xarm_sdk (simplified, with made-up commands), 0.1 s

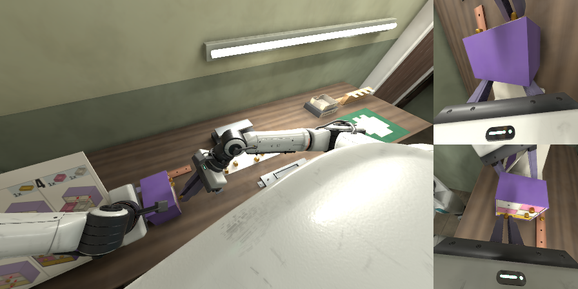R 354 -55 57, 10 65 -75, 99 -12 2, 12. L 416 70 47, 51 -7 -85, -85 12 -52, 70. Base. Camera 135 -42 552, 54 -36 -76, -55 -84 0
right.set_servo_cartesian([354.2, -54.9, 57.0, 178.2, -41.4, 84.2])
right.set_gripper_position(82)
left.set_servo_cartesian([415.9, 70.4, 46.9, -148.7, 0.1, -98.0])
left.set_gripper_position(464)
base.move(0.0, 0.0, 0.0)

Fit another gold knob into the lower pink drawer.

right.set_servo_cartesian([355.2, -46.0, 56.9, 177.8, -41.8, 84.3])
right.set_gripper_position(0)
base.move(0.0, -0.1, 0.0)
